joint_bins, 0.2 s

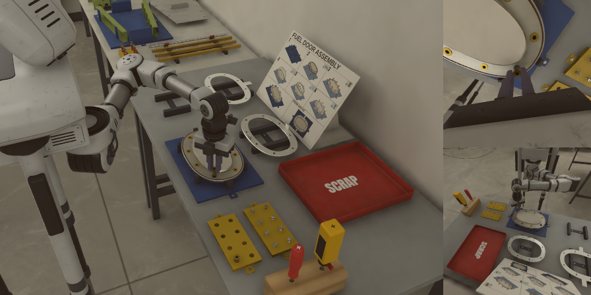R joints -61 99 79 132 76 92 -112, 585 -38 929, 0 0 -100, 63 -77 0, 16. Torso joints 588. Base. Camera 191 -951 1788, 33 71 -62, 91 -41 1

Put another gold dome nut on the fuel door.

128 128 129 128 129 128 128 0 128 128 128 128
